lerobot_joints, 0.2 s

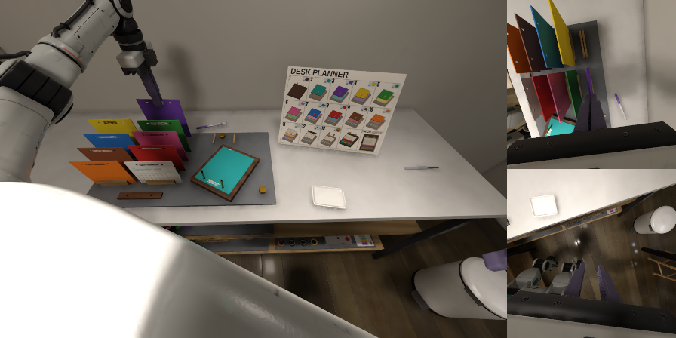R joints 119 74 -104 124 -76 97 -130, 350 -320 1031, 0 0 -100, 0 -100 0, 30. L joints 83 55 -58 47 68 -105 -78, 522 569 1005, 0 2 -100, 91 41 1, 2. Torso joints 380. Base. Head 24 52. Camera 139 31 1342, 57 25 -78, 41 -91 0
{"right_j1.pos": 118.6, "right_j2.pos": 74.2, "right_j3.pos": -104.1, "right_j4.pos": 124.1, "right_j5.pos": -76.2, "right_j6.pos": 96.8, "right_j7.pos": -130.2, "right_grip.pos": 23, "left_j1.pos": 82.5, "left_j2.pos": 55.2, "left_j3.pos": -57.8, "left_j4.pos": 47.3, "left_j5.pos": 67.7, "left_j6.pos": -105.3, "left_j7.pos": -77.9, "left_grip.pos": 2, "t1.pos": 379.7, "forward.pos": 0.0, "left.pos": 0.0, "turn_left.pos": 0.0, "pan.pos": 24.1, "tilt.pos": 51.6}

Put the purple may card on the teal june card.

{"right_j1.pos": 118.6, "right_j2.pos": 74.2, "right_j3.pos": -104.1, "right_j4.pos": 124.2, "right_j5.pos": -76.2, "right_j6.pos": 96.8, "right_j7.pos": -130.2, "right_grip.pos": 23, "left_j1.pos": 82.8, "left_j2.pos": 56.8, "left_j3.pos": -58.8, "left_j4.pos": 56.1, "left_j5.pos": 64.7, "left_j6.pos": -104.3, "left_j7.pos": -79.3, "left_grip.pos": 0, "t1.pos": 379.7, "forward.pos": 0.1, "left.pos": 0.0, "turn_left.pos": 0.0, "pan.pos": 24.1, "tilt.pos": 51.5}
